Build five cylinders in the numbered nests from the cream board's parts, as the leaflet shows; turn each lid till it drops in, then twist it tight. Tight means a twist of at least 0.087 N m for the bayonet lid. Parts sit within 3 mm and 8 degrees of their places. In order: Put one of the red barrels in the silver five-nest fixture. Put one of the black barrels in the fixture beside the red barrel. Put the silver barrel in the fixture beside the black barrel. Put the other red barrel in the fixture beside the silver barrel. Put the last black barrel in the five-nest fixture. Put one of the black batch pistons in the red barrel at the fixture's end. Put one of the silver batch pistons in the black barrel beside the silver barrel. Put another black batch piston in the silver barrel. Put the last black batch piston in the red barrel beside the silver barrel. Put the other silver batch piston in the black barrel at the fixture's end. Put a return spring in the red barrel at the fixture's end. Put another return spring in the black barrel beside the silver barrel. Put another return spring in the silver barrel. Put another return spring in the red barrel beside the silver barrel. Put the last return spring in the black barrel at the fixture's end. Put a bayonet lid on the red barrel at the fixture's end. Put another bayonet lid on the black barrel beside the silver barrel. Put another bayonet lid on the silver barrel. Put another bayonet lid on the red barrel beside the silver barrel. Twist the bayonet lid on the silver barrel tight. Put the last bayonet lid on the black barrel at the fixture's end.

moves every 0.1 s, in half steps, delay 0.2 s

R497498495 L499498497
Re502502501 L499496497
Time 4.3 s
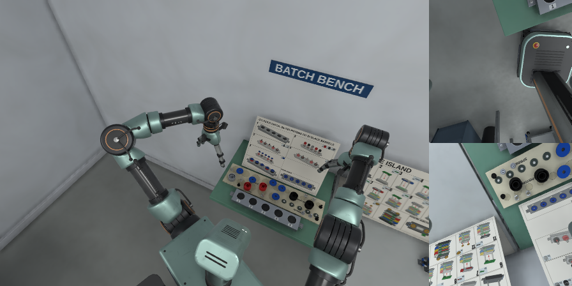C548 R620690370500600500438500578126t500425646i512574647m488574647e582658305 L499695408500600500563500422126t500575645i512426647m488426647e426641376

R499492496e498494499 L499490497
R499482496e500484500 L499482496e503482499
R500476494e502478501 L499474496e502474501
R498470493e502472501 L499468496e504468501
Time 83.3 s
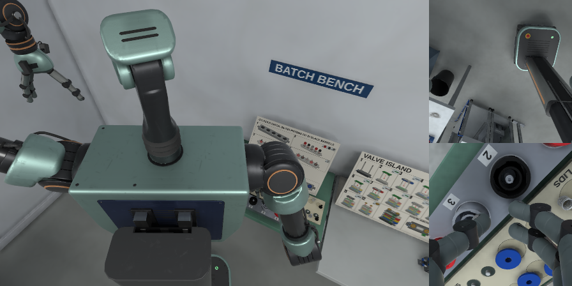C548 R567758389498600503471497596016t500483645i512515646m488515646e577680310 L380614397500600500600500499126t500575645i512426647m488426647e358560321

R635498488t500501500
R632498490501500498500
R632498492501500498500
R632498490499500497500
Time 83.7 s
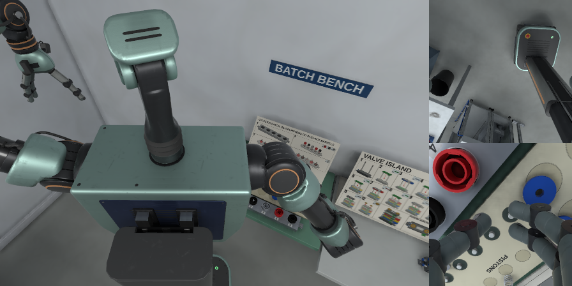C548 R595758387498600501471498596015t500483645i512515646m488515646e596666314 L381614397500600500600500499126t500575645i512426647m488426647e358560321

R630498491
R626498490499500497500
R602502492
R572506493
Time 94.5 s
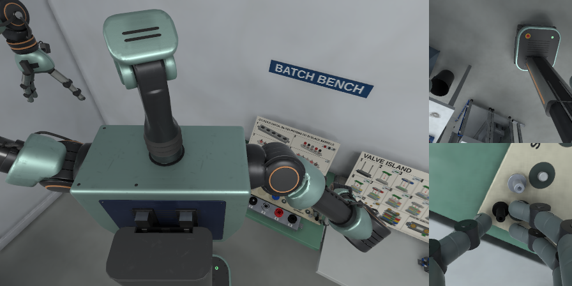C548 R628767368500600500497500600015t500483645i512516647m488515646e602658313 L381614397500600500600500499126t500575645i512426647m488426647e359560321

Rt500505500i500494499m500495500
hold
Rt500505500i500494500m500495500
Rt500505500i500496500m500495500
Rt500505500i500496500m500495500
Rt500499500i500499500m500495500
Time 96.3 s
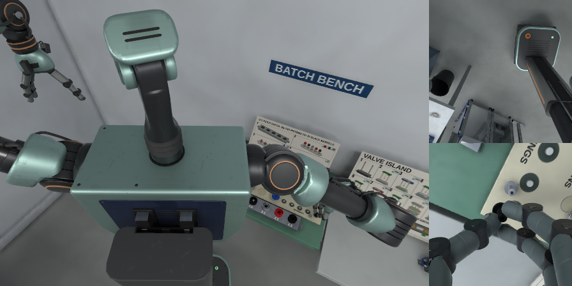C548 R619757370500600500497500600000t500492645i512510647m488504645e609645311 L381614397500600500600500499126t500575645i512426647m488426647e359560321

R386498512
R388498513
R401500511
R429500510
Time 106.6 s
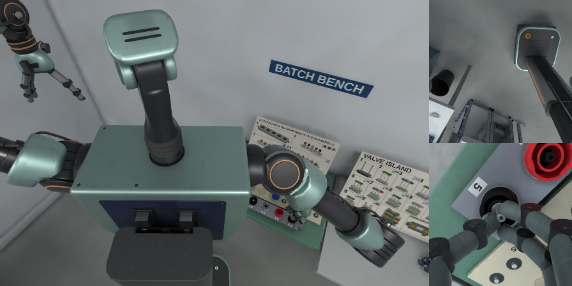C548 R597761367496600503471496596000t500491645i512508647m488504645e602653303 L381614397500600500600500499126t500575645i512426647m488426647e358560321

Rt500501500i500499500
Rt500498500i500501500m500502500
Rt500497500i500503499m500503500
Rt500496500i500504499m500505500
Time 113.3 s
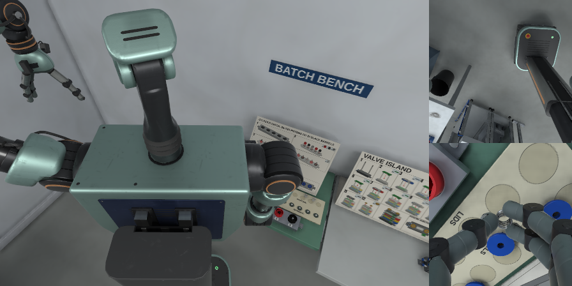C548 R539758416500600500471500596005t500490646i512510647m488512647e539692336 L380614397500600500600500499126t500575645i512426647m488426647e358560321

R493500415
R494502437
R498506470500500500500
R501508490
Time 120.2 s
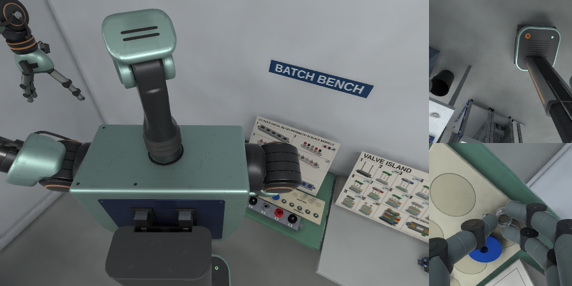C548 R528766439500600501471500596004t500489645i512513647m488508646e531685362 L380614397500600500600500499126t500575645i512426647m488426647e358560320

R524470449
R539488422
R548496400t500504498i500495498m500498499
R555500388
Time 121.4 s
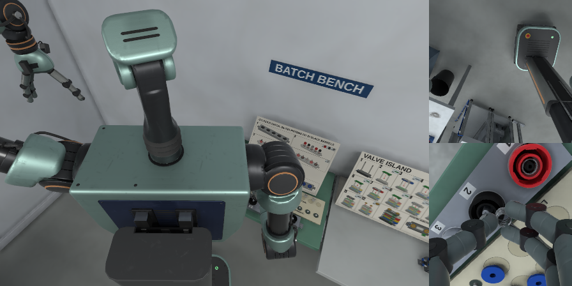C548 R551758392500600500471500596004t500489645i512512647m488508646e553690313 L381614397500600500600500499126t500575645i512426647m488426647e358560321

hold
R500500500
hold
hold
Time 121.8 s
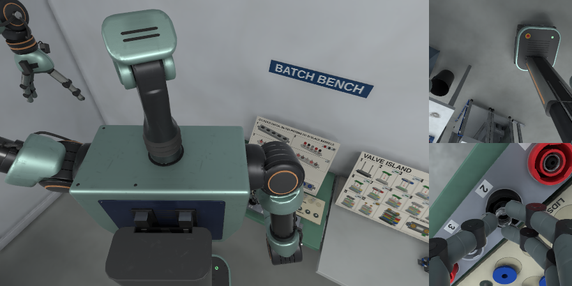C548 R552759389500600500471500596004t500489645i512512647m488508647e555689311 L380614397500600500600500500126t500575645i512426647m488426647e359560321

R503502499503500499500
R504506499504500499500
R503508499
R501508498502500501500
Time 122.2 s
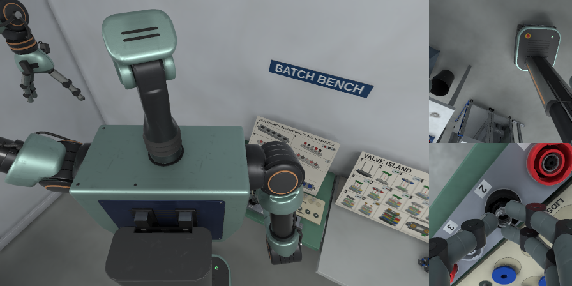C548 R552759389500600501471499596004t500489645i512512647m488508647e555689310 L381614397500600500600500499126t500575645i512426647m488426647e358560321

R501506498
R501504498
hold
hold
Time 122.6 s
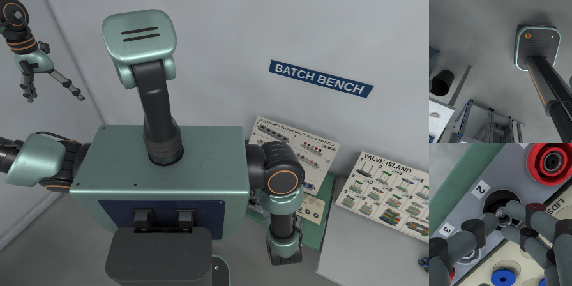C548 R552761389500600502471498596004t500489645i512512647m488508647e555689310 L380614397500600500600500499126t500575645i512426647m488426647e358560321

hold
Rt500502499i500498499m500499500
Rt500499500i500499500m500499500
Rt500498500i500502500m500502500
Rt500497500i500503500m500503500
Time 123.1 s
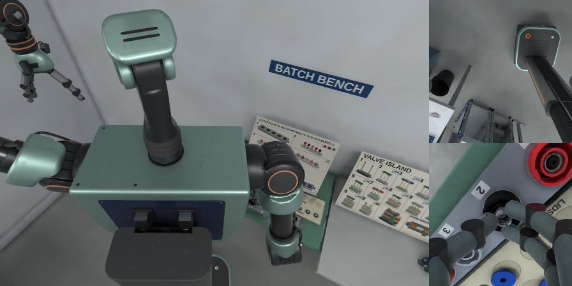C548 R552761389500600502471498596005t500488645i512512647m488508647e555689310 L380614397500600500600500499126t500575645i512426647m488426647e358560321

Rt500496500i500504500m500505500
Rt500493500i500507500m500511500
Rt500492500i500505500m500509500
Rt500493500i500502500m500506500
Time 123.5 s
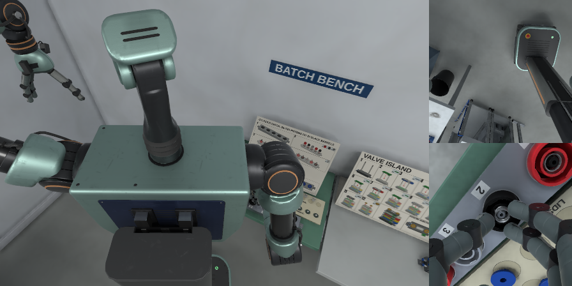C548 R552761389500600502471498596012t500485645i512516647m488511647e555689310 L380614397500600500600500499126t500575645i512426647m488426647e358560321

Rt500499500m500502500
hold
R503496499t500502500
R503488499
R504484508
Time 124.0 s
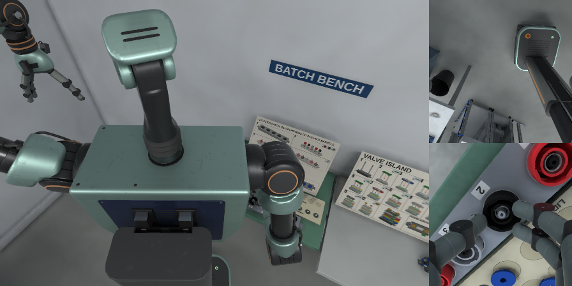C548 R552761389500600502471498596022t500480645i512519647m488519647e555689310 L380614397500600500600500499126t500575645i512426647m488426647e358560321

R506486525
R511492550498500499500
R514496570
R514500577497500501500
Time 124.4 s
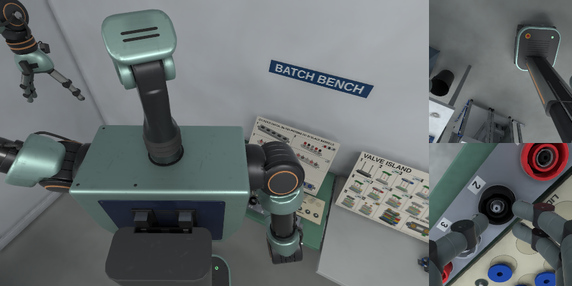C548 R553759393500600502471498596022t500480645i512519647m488519647e556689315 L380614397500600500600500499126t500575645i512426647m488426647e358560321

R513506561
R509510537
R504512514501500498500
R502508501
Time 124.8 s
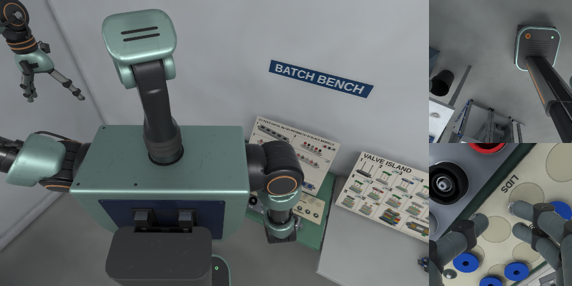C548 R556760407499600500471500596022t500480645i512519647m488519647e555691329 L381614397500600500600500499126t500575645i512426647m488426647e358560321

hold
R501500498
hold
hold
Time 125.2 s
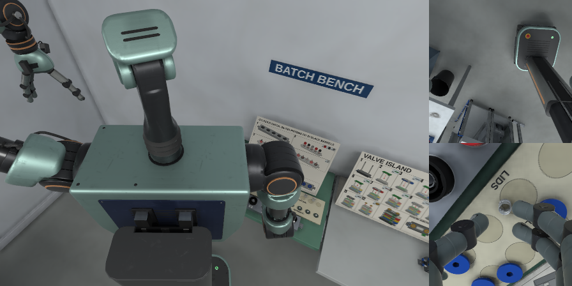C548 R556761408500600500471500596022t500480645i512519647m488519647e555691330 L380614397500600500600500499126t500575645i512426647m488426647e358560321

hold
R501502498
R500510500
R500522500
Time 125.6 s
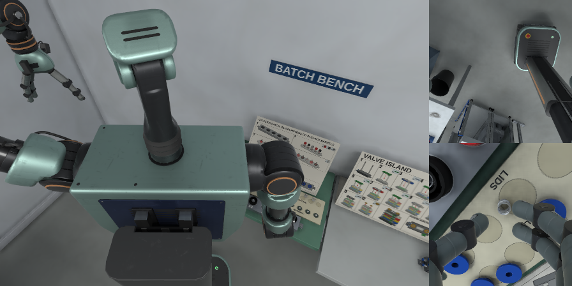C548 R556761409500600500471500596022t500480645i512519647m488519647e554691330 L381614397500600500600500500126t500575645i512426647m488426647e358560321

R501530498
R501526498
R501516498
R500508500
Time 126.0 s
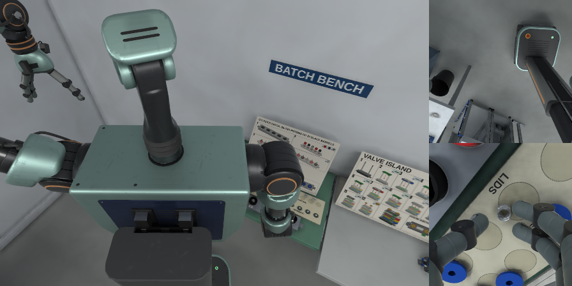C548 R556766409500600500471500596022t500480645i512519647m488519647e553691331 L380614397500600500600500499126t500575645i512426647m488426647e358560321

R501502498
hold
hold
Rt500504500i500495500m500495500
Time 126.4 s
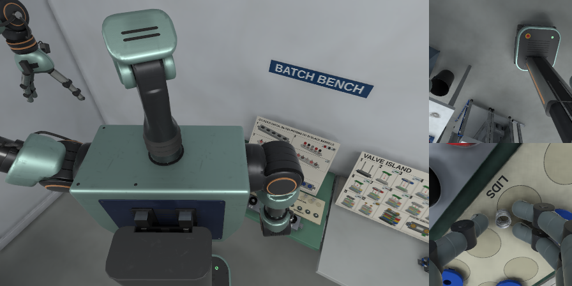C548 R556768409500600500471500596022t500480645i512519647m488519647e553691332 L380614397500600500600500500126t500575645i512426647m488426647e358560321

Ri500494500
Rt500505500i500494499m500495500
Rt500505500i500494499m500494499
Rt500505500i500494500m500495500
Rt500505500i500495500m500495500
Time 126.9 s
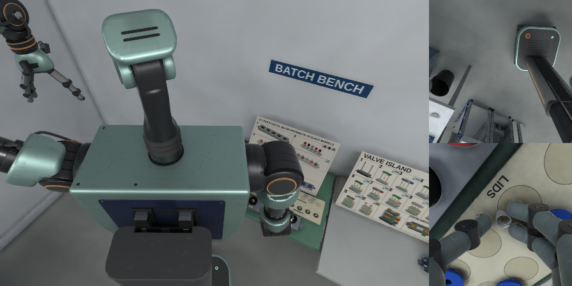C548 R556768409500600500471500596012t500485645i512513647m488514647e553691331 L381614397500600500600500499126t500575645i512426647m488426647e358560321

Rt500501500i500499500m500499500
Rt500503498i500498498m500498498
R501498498t500504498m500497498
R501488498t500506498i500496499m500496499
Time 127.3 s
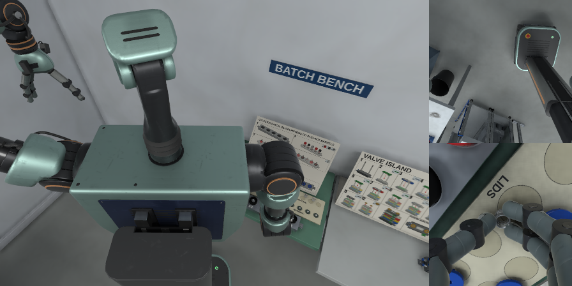C548 R556768409500600500471500596007t500487646i512510647m488511647e553691331 L380614397500600500600500499126t500575645i512426647m488426647e358560321

R501476498i500496499
R502458494m500496499
R506448487t500504498
R517460461
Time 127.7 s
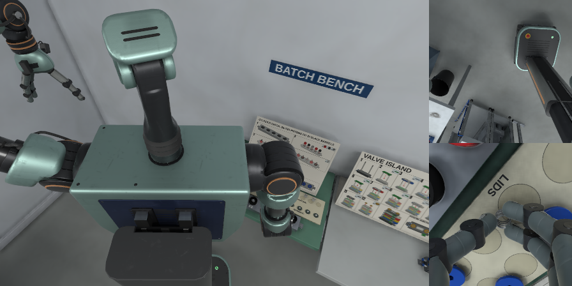C548 R556765409500600500471500596005t500488645i512510647m488511647e554691330 L381614397500600500600500499126t500575645i512426647m488426647e358560321

R527482433
R538494407499500502500
R542498394
R537500409
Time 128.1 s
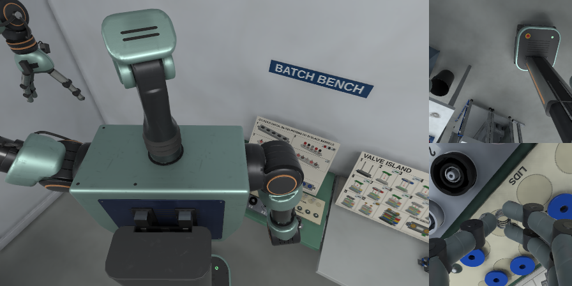C548 R559758401500600500471500596005t500488645i512510647m488511647e559689322 L380614397500600500600500499126t500575645i512426647m488426647e358560321

R526500435
R513504467
R504506489
hold
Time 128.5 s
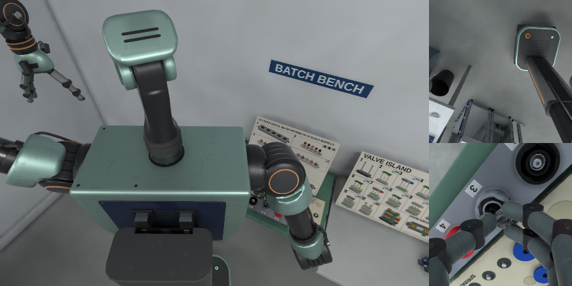C548 R566758382500600500471500596005t500488645i512510647m488511647e574680305 L381614396500600500600500499126t500575645i512426647m488426647e359560321

R501502498
hold
hold
R502500501497500501500
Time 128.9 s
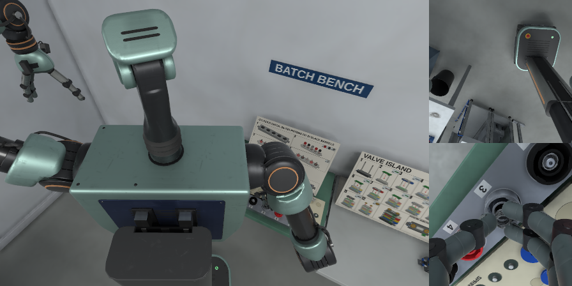C548 R566759381500600500471500596005t500488645i512510647m488511647e574680305 L380614397500600500600500500126t500575645i512426647m488426647e358560321

R502504501495500503500
R500508500497500503500
R500508500
R500506500
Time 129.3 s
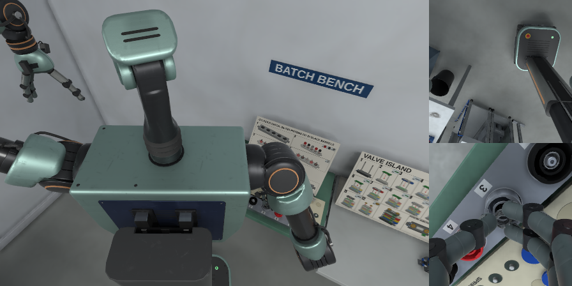C548 R567760381498600498471502596005t500488645i512510647m488511647e574681306 L381614397500600500600500499126t500575645i512426647m488426647e358560321

hold
R501500498
hold
R501500498
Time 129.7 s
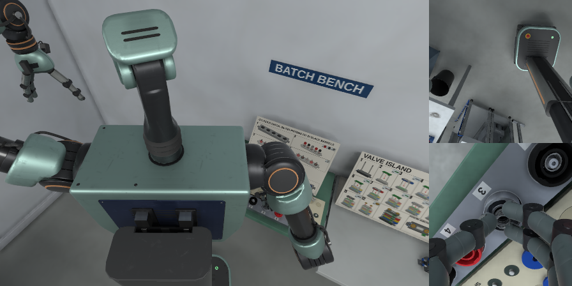C548 R567761382498600498471502596005t500488645i512510647m488511647e573681307 L381614397500600500600500499126t500575645i512426647m488426647e359560321

hold
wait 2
Rt500502499i500498499m500498499
Rt500501500i500499500m500499500
Rt500499500i500502500m500502500
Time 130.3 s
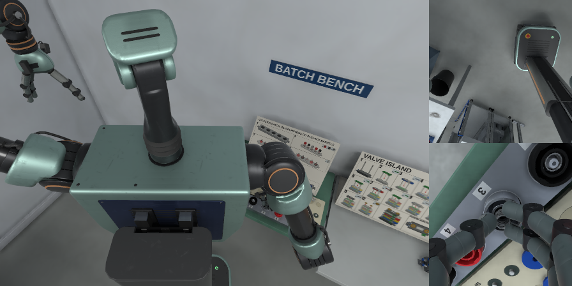C548 R567761382498600498471501596005t500488645i512510647m488510647e573681307 L381614397500600500600500499126t500575645i512426647m488426647e358560321

Rt500497500i500503500m500503500
Rt500496500i500504500m500505500
Rt500494500i500507500m500508500
Rt500496500m500508500
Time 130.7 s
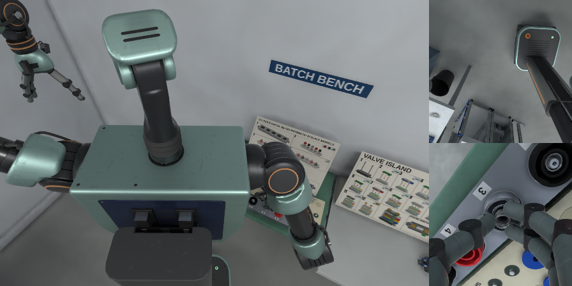C548 R567761381498600498471502596010t500486645i512512647m488512646e573681307 L381614397500600500600500499126t500575645i512426647m488426647e358560321

Rm500507500
Rt500499500
Rm500501500
R503494499m500498500
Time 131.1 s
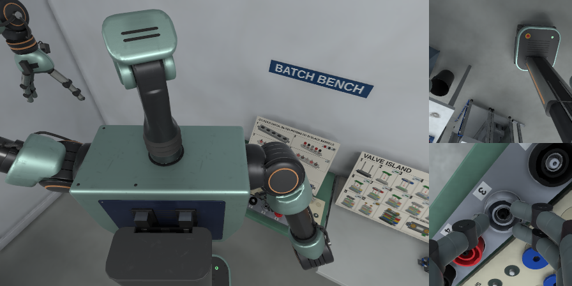C548 R567761382498600498471502596021t500481645i512518647m488520646e573681307 L381614397500600500600500499126t500575645i512426647m488426647e358560321

R503486499
R516482503
R540486512
R573494520
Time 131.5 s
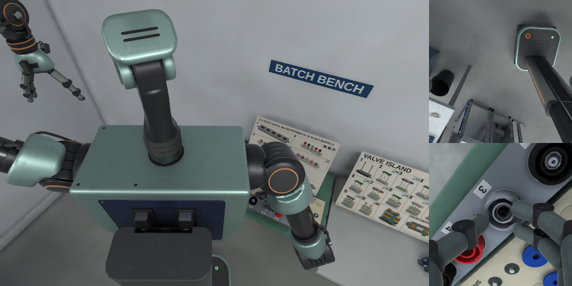C548 R567760382498600498471501596021t500481645i512518647m488519646e575680307 L381614397500600500600500499126t500575645i512426647m488426647e358560321

R604498531501500498500
R623500537503500499500
R626500538
R629498537503500499500
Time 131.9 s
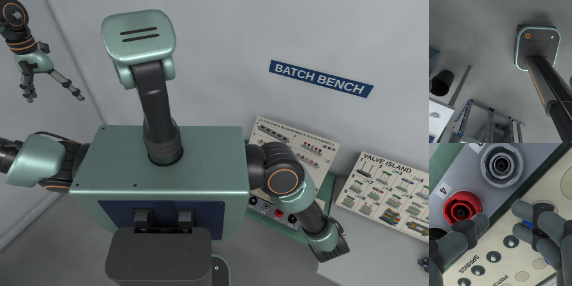C548 R581758386499600498471502596021t500481645i512518647m488519646e585675312 L380614397500600500600500499126t500575645i512426647m488426647e358560321

R623498535
R612498531503500497500
R587502525
R554508514
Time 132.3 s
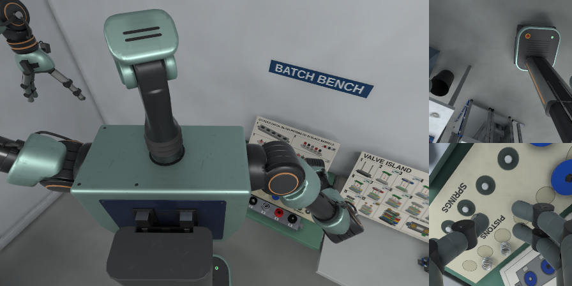C548 R611759395499600499471501596021t500481645i512518647m488519646e595668326 L381614397500600500600500499126t500575645i512426647m488426647e358560321

R523512506
R506510500
R499504497
hold
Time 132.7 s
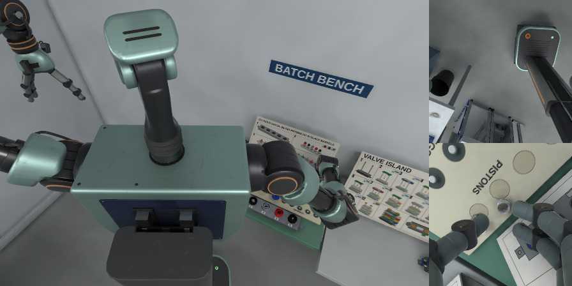C548 R622761398499600500471500596021t500481645i512518647m488519646e594669332 L381614397500600500600500500126t500575645i512426647m488426647e358560321

hold
hold
hold
hold
hold
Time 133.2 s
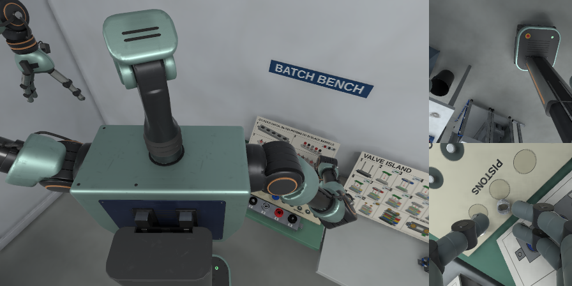C548 R621761398500600500471500596021t500481645i512518647m488519646e594670331 L381614397500600500600500499126t500575645i512426647m488426647e358560321

hold
R497504497
R497510497
R498522499
R500530500
R498526499
